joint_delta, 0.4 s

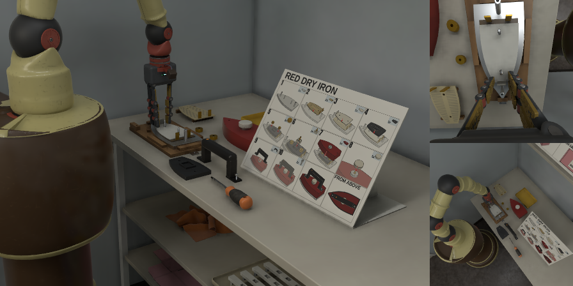R joints -7 10 44 105 0 21 -73, 463 58 52, 1 0 -100, -99 16 -1, 35. Torso joints 252. Base. Camera -667 -1412 701, 63 68 -37, 74 -68 1

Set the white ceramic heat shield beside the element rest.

R501499500501503499496465 B500500500
